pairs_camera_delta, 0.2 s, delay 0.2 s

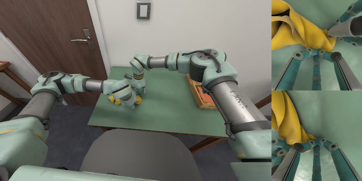R 16 22 664, 0 68 74, 86 -38 34, 0, tips 0 -6 147, 7 2 148, -9 5 148. L -24 74 606, 16 34 93, 63 -76 17, 0, tips 0 7 147, 6 -2 145, -8 -5 148. Base. Head 5 47. Camera 520, 0 -68 -74

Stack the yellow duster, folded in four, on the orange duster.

R: position x=+0 y=-14 z=-15 grip=+5 thumb thumb_x=+0 thumb_y=+14 thumb_z=-8 index index_x=-18 index_y=-8 index_z=-12 middle middle_x=+18 middle_y=-10 middle_z=-11 | L: position x=+0 y=-15 z=-17 thumb thumb_x=+0 thumb_y=-12 thumb_z=-7 index index_x=-12 index_y=+5 index_z=-7 middle middle_x=+18 middle_y=+11 middle_z=-12 | base forward=+0 left=+0 turn_left=+0.0
